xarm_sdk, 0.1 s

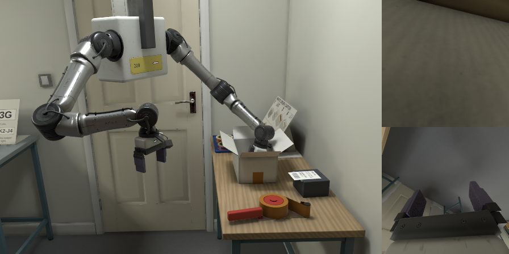R 393 -333 248, 0 0 -100, 0 -100 0, 94. L 498 276 38, -22 -15 -96, 57 -82 0, 39. Base. Camera 1131 -1082 680, -57 77 -28, 81 59 -4
right.set_servo_cartesian([392.9, -332.6, 248.1, 179.9, 0.0, 0.0])
right.set_gripper_position(850)
left.set_servo_cartesian([498.3, 276.5, 38.2, -179.9, 15.2, 34.9])
left.set_gripper_position(349)
base.move(0.0, 0.0, 0.0)

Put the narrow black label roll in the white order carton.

right.set_servo_cartesian([393.0, -332.5, 248.1, 179.9, 0.0, 0.0])
left.set_servo_cartesian([498.3, 276.5, 33.2, -179.9, 15.1, 34.9])
left.set_gripper_position(524)
base.move(-0.1, -0.1, 0.0)
